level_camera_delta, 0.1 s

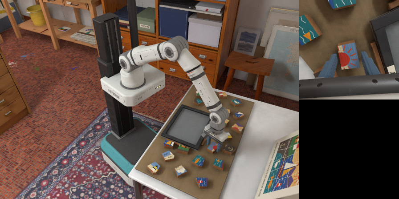R 292 1039 827, 0 100 -1, -65 1 76, 52. Base. Camera 1078, -3 65 76, 100 4 0

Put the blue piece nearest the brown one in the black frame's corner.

R500500500500500500477
